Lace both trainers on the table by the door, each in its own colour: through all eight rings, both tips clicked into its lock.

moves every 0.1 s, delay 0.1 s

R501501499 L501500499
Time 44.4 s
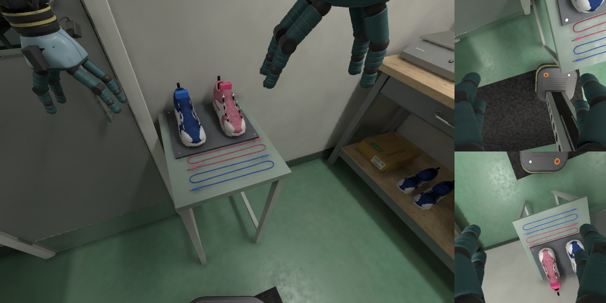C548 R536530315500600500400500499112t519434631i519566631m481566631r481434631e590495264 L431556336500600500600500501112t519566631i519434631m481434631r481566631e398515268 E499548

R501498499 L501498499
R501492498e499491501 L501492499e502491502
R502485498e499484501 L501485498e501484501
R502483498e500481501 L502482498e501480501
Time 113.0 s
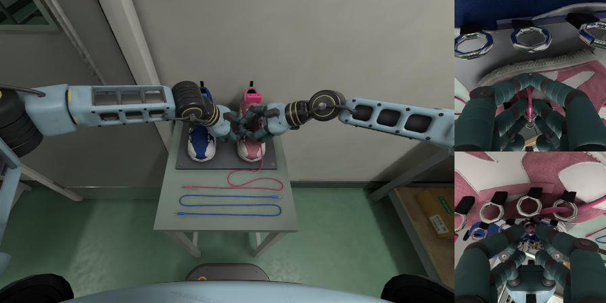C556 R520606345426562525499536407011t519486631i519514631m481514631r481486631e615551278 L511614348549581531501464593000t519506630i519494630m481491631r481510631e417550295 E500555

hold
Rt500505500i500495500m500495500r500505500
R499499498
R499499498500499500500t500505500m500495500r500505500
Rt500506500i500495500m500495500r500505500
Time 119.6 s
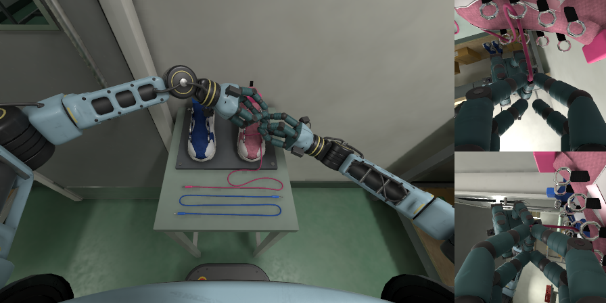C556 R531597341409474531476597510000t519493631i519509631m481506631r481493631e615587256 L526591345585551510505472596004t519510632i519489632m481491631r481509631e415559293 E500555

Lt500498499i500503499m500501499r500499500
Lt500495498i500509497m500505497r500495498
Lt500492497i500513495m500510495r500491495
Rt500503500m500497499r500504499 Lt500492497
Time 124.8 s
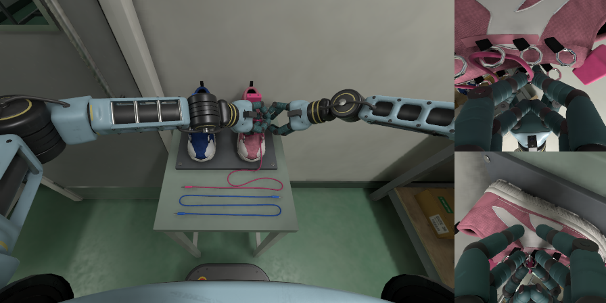C556 R539611356433563539503555416012t519486631i519514631m481514631r481486631e617544275 L531603351571556544497441580003t519509632i519490632m481494631r481507631e422556296 E500555

hold
Rt500505500i500495500m500495500r500504500
R499501498
Rt500505500i500495500m500495500r500504500
Rt500505500i500495500m500495500r500504500
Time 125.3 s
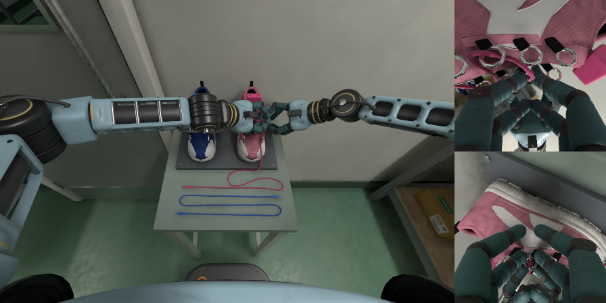C556 R539611356433563539503555416004t519490631i519511631m481510631r481489631e617545275 L531603351571555544497441580003t519509632i519490632m481494631r481507631e422557296 E500555

Rt500505500i500495500m500495500r500504500
Rt500504500i500495500m500495500r500505500
Rt500502499i500496498m500496498r500504498
Rt500502498i500495497m500495497r500505497
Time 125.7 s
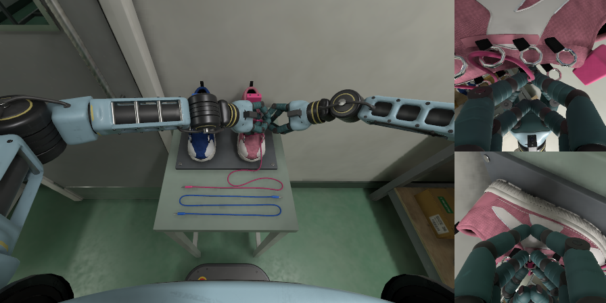C556 R539611356433563539503555416000t519494632i519507632m481508632r481491632e617545275 L531603351571555544497441580003t519509632i519490632m481494631r481507631e422557296 E500555

Ri500496497
Rr500504498
hold
hold
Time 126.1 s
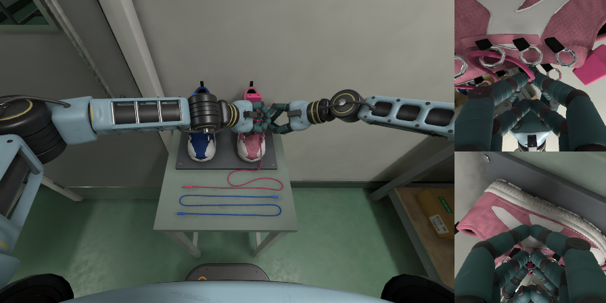C556 R539611356433563539503555416000t519494630i519507630m481507631r481491631e617545275 L531603351571555544497441580003t519509632i519490632m481494631r481507631e422557296 E500555

Lt500496498i500506497m500503498
Lt500500499i500502499m500498500r500501500
Lt500505499i500497499m500493500r500506500
Lt500506500i500496500m500491501r500508501
Lt500506500i500495500
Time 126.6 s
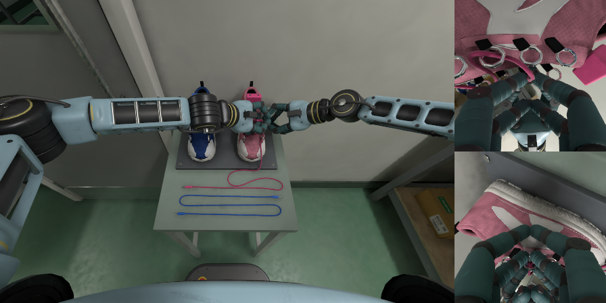C556 R539611356433563539503555416000t519494630i519507630m481507631r481491631e617545275 L531603351571555544497441580007t519511631i519488631m481491631r481510631e422557296 E500555

Lt500503500i500497500r500504500
Lt500501500m500498500
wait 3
L500500495
L501499494
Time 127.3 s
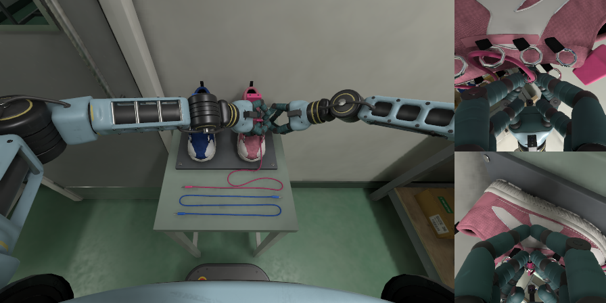C556 R539611356433563539503555416000t519494630i519507630m481507631r481491631e617545275 L531603351571556544497441580014t519515631i519485631m481485631r481515631e422556296 E500555

R501500498 L502497492
R503501498 L502495491
R507503499 L503493491498500501500
R511504501501500499500 L502491492495499502500e510484505
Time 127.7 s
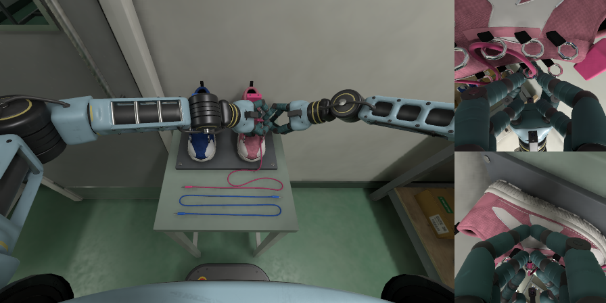C556 R540612357433563539504555416000t519494630i519507630m481507631r481491631e617545275 L532602349571556544497441580014t519515631i519485631m481485631r481515631e422556296 E500555

R513500500502502495500 L502492493492499503500e512477506
R513493498505504489500e495484505 L501493495489499504500e513477507
R511486494507506484500e493469504 L499495498488499505500
R509482492509507481500e489461505 L498496500487499505500
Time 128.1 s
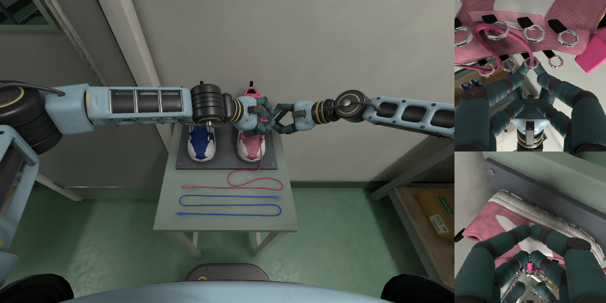C556 R544611357439567543505557418000t519494630i519507630m481507631r481491631e618540273 L532599348568562539498449586014t519515631i519485631m481485631r481515631e424548298 E500555

R507482491509507480500e487463505 L498497500487499505500
R507481492509508480500e491477503 L498497500487498505500
R506481493510508480500e496495503 L499497501487498505500
R504481493511508480500t500501499e498506505 L499497501486498505500
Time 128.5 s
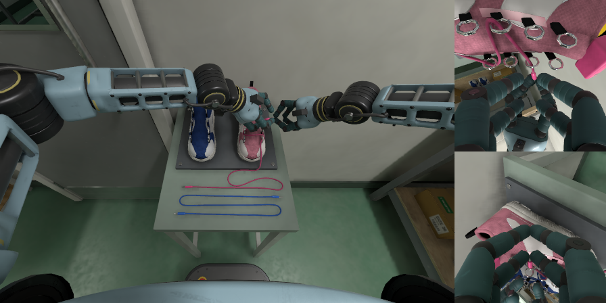C556 R548605355460574554513563424000t519494630i519507630m481507631r481491631e618530271 L532598349563572529499463593014t519515631i519485631m481485631r481515631e429545299 E500555

R502481493511507479500e496509509 L499498501486499505500
R501480493511506479500e493507512 L498498501487499505500
R500480493511505480500 L497498502487499505500
R499480492511505480500t500502500 L497497502487498505500
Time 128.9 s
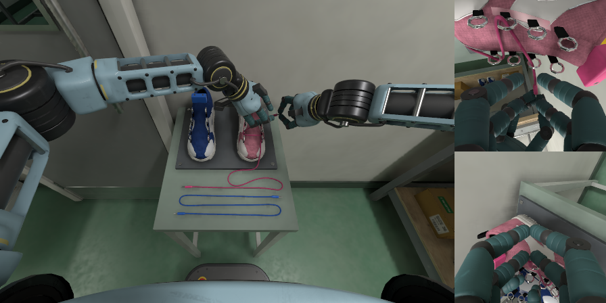C556 R550598354483573566523569431000t519493630i519506630m481507631r481491631e618533271 L532597350558579518499479598014t519515631i519485631m481485631r481515631e433545300 E500555

R498482492510505481500 L498497501488498504500
R498485493509504483500 L498498501490499504500
R498489495506503488500 L499499500493499503500
R499494496 L503501499
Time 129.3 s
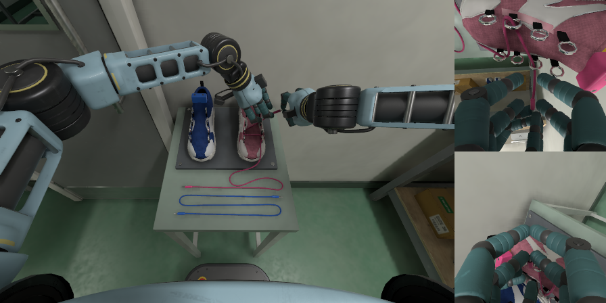C556 R550591352502566575535570438000t519493631i519506630m481507631r481491631e613529275 L531596351554584507498493600014t519515631i519485631m481485631r481515631e439545301 E500555

L506502498
L507503498
L507503498500500500500
L505502498
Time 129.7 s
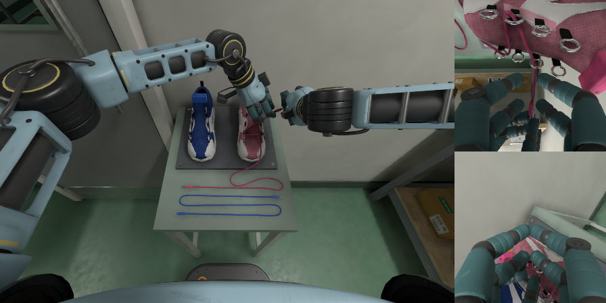C556 R550590351505565576537570438000t519493631i519506630m481507631r481491631e613528276 L533597351553585505498495600014t519515631i519485631m481485631r481515631e441545301 E500555

L504501497
hold
hold
hold
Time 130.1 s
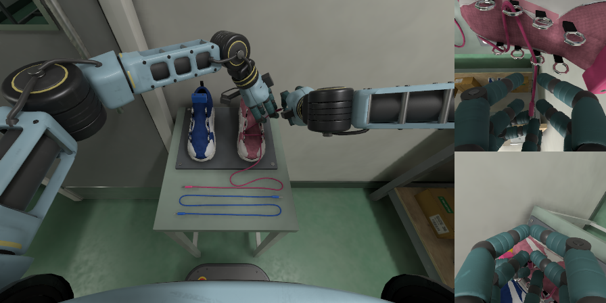C556 R550590351505565576537570438000t519493631i519506630m481507631r481491631e613528276 L535597351553585505498496600014t519515631i519485631m481485631r481515631e443546301 E500555

hold
hold
L498500498
L497500498
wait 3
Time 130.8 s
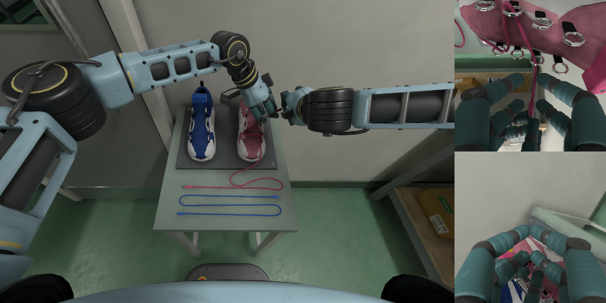C556 R550590351504565576537570438000t519493631i519506630m481507631r481491631e613528276 L535597351553585505498495600014t519515631i519485631m481485631r481515631e443546301 E500555

L500501499502502500500t500495500i500505500m500505500r500495500
L500502500503505500500
L500502500503504500500t500495500i500505500m500505500r500495500
Lt500495500i500505500m500505500r500495500
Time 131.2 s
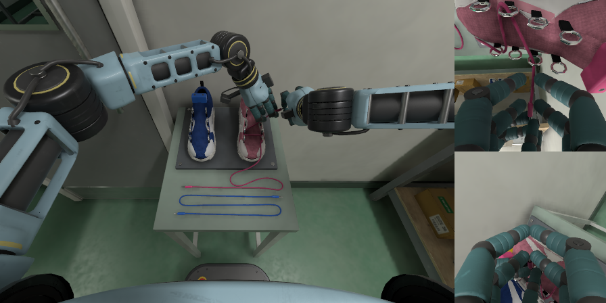C556 R550590351504565576537570438000t519493631i519506630m481507631r481491631e613528276 L535598352553585505502493600006t519511631i519489631m481489631r481511631e444546301 E500555

Lt500495500i500505500m500505500r500495500
Lt500495500i500505500m500501500r500500499
Lt500499499i500502499m500504498r500496498
Lt500496498i500507497m500509496r500491496
